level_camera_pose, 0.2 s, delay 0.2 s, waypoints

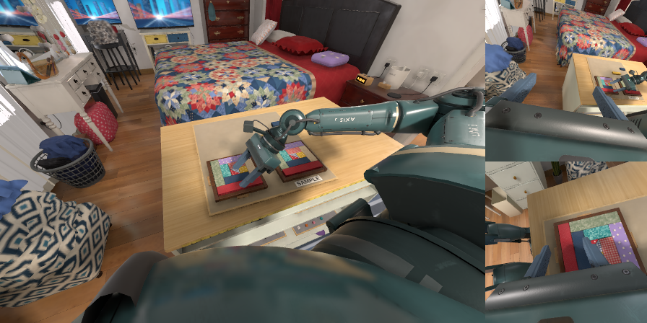R -6 379 314, -64 74 -21, -30 0 95, 62. L -352 50 -60, -17 45 88, 98 1 19, 110. Base. Head -30 46. Camera 1259, 0 72 70, 100 0 0
R498595328436574479470500595062 L412512235483545588598501519110 B500500500 E500500

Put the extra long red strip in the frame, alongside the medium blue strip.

R505577335436574479470500595110
